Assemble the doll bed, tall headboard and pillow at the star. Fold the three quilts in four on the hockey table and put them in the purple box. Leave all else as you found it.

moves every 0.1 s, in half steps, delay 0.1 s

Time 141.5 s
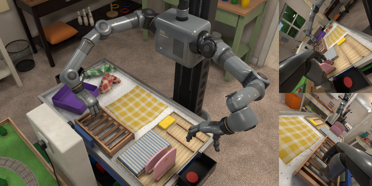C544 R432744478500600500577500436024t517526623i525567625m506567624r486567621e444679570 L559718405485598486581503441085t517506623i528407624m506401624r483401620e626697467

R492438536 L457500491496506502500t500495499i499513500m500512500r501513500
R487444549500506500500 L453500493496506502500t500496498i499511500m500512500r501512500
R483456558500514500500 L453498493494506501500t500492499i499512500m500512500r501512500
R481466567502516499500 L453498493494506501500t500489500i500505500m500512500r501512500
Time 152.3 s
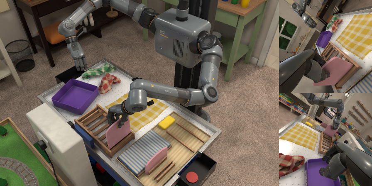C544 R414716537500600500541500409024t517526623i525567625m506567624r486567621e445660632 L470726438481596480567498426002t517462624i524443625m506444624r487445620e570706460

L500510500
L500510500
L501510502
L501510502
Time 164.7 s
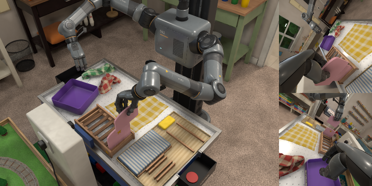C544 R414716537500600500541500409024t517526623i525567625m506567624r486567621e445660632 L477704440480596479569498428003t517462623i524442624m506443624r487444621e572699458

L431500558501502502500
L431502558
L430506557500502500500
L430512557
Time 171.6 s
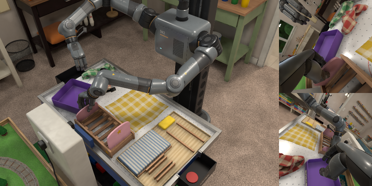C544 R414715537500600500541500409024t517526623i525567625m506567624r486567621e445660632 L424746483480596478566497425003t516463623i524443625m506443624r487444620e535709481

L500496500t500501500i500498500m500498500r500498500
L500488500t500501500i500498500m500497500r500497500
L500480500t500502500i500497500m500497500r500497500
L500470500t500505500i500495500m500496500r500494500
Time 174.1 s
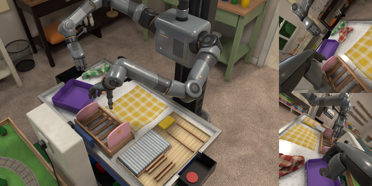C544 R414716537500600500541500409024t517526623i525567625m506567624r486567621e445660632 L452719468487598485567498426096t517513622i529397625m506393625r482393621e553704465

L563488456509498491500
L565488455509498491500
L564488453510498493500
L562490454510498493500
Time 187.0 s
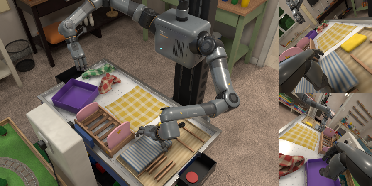C544 R414716537500600500541500409024t517526623i525567625m506567624r486567621e445660632 L510759437499600501570502428096t517531611i531377612m506375613r480376610e598721464

L500506500
L500506500
L500506500
hold
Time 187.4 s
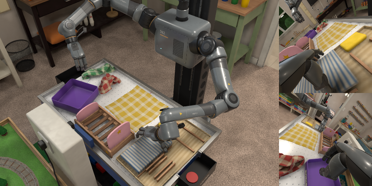C544 R414716537500600500541500409024t517526623i525567625m506567624r486567621e445660632 L510761437499600501570501428096t517531611i531377612m506375613r480376610e598722465

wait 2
Lt500498503i499505503m500504503r500503503
Lt500490506i499510507m500510507r501509507
Lt500488507i499512508m500512508r501512508
Lt500491505i499505504m500512508r501513508
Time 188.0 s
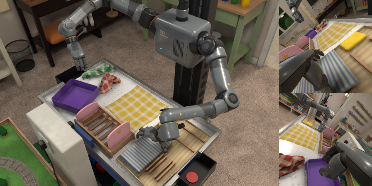C544 R414716537500600500541500409024t517526623i525567625m506567624r486567621e445660632 L510761437499600501570501428096t517527614i530381616m506381618r481381614e598722465

Lt500501500i500501500m500500499r500501500
Lt499498502i500502500r500502501
L502506499t499494503i500504501m500499497r500502501
Li500504501m500502499r500501500
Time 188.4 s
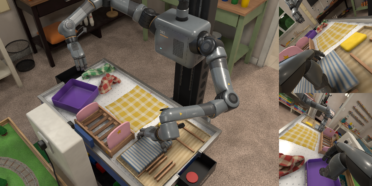C544 R414716537500600500541500409024t517526623i525567625m506567624r486567621e445660632 L510761437499600501570501428096t517527615i530383617m506383619r481384616e598722465

Lt500493503i500505502m500504501r500502501
Lt500493504i500506503m500504502
Lr500501500
Li500505503r500502500
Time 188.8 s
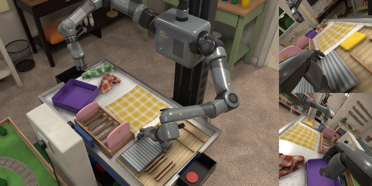C544 R414716537500600500541500409024t517526623i525567625m506567624r486567621e445660632 L510761437499600501570501429096t517525616i530385617m506384618r481384616e598722465

Li500504502
Lt500486504i500511505m500510505r499500500
hold
Lt500483505i500513506m500511505r499500500
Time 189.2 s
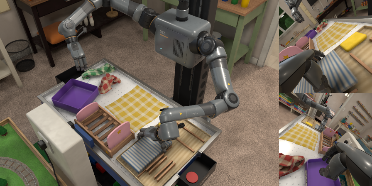C544 R414716537500600500541500409024t517526623i525567625m506567624r486567621e445660632 L510761437499600501570501428096t517523617i530386619m506384619r481385616e598722465

Lt501477506i499517506m500513504r500503501
Lt502477506i499517506m500513503
Li499517506
Li499517505m500513502r500502501
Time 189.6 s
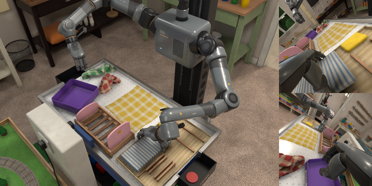C544 R414715537500600500541500409024t517526623i525567625m506567624r486567621e445660632 L509761437498600501570502428096t516517619i530388620m506387622r481386617e598722465

Li500516505
Li500516504
Li500515505
Li500514504
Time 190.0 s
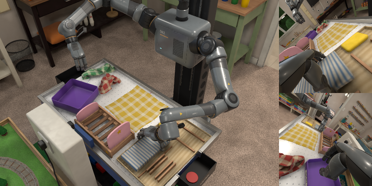C544 R414716537500600500541500409024t517526623i525567625m506567624r486567621e445660632 L509760437498600501570502428096t517513620i529390622m506389622r482388618e598722465

Li500514504m499512502r500501500
Li500514504
Li500513504
Li500512503m499511502r500499500
Li500512503m499512502
L503504496t501487503i500512504m499513503
L503502496i501511504m499513503r500501500
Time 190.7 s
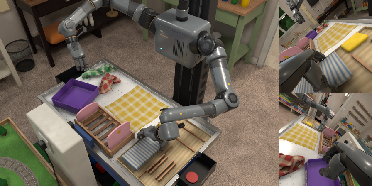C544 R414715537500600500541500409024t517526623i525567625m506567624r486567621e445660632 L509760437498600502570503428096t517509622i529394623m506390623r482388618e598722465

L504500498i501511503m499512502
L505496497i501512504m499511502
L504492495i501512503m499511502r500499500
L504486495t501488502i501511503m499511502
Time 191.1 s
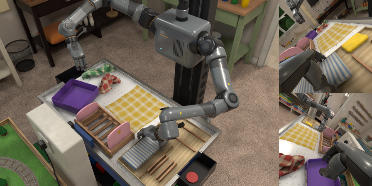C544 R414716537500600500541500409024t517526623i525567625m506567624r486567621e445660632 L509760437499600501570502428096t517507623i529395624m506392624r482389618e598721464

L504482495i501511503m499511501
L504480495i501510503m499511501r500501500
L504482495i501510503m499512501
L504482495t500488502i501515503m499518500
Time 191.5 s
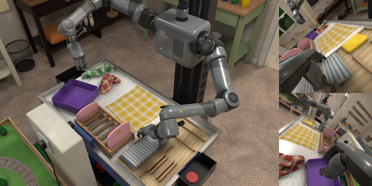C544 R414716537500600500541500409024t517526623i525567625m506567624r486567621e445660632 L509757437499600501570501428094t517505623i529395624m506394625r482388618e598721464

L502482499t500478504i500519502m499515500
L500484500i500517501m499512499r500499500
L500486500t501475504i501514501m499510500
L500488500i501513501m499509500
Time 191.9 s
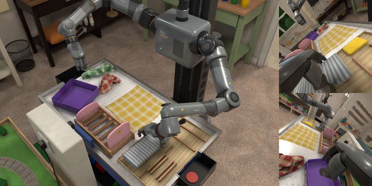C544 R414715537500600500541500409024t517526623i525567625m506567624r486567621e445660632 L510753437499600501570501429088t516507623i528403625m506402625r482389618e598719463

L498492501i501513501m499509500
L500494500i501513501m498509500r500501500
Li501513501m498509500
Li501512501m498508500
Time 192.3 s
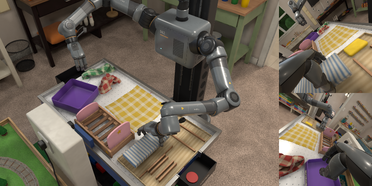C544 R414716537500600500541500409024t517526623i525567625m506567624r486567621e445660632 L510751437499600501570501429082t516503625i528405625m506404625r482389618e598719463

Li501512501m498508500r500499500
Li501512501m498508500
L501498502i501512501m498508500
L505490506i501512501m498508500r500501500
L513482511t501482501i501512501m498508500
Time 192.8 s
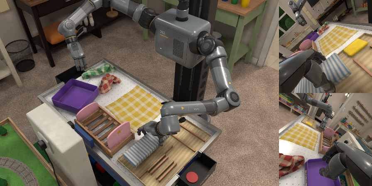C544 R414716537500600500541500409024t517526623i525567625m506567624r486567621e445660632 L510751437499600501570501428077t516500625i528406625m506406625r481388618e598719463

L517474520i502512501m498507500
L524470533502496499500i502512501m498507500r500499500
L529476551500490500500t501483501i502512501m498508500
L531488565500484500500i502512501m498508500
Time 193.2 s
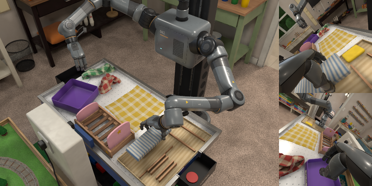C544 R414716537500600500541500409024t517526623i525567625m506567624r486567621e445660632 L515745444499600500572501431075t516498625i528407625m506406625r482388618e606718465

L531492572500482500500i502512500m498507500r500501500
L529494573502482499500i502512500m498507500
L524496573502480499500t501483501i502511501m498507500
L515496571500478500500t501483500i502511500m498507499
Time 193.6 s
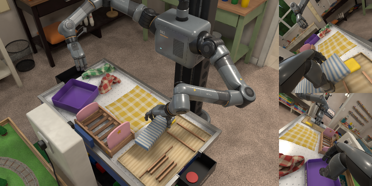C544 R414715537500600500541500409024t517526623i525567625m506567624r486567621e445660632 L521744458500600500580500440074t516498625i528408625m506407625r482389618e617718469

L503496566500474500500i502511500m498507499r500499500
L489498557502470499500t501483500i502512500m498507500
L475500547502468499500t502482500i502512500m498507500
L466500538500466500500t502481500i502512500m498508500
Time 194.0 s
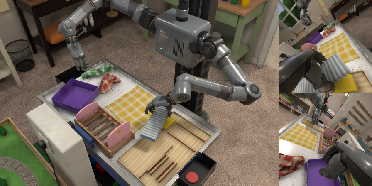C544 R414715537500600500541500409024t517526623i525567625m506567624r486567621e445660632 L520743471500600500591500458072t515498625i528409625m506408625r482388618e625718473

L459498535500466500500i502512501m498508500r500501500
L458498536501466502500i502512501m498508500
L458500536501466502500i502513501m498508500
L457500534500466500500i502513500m497508500r500499500
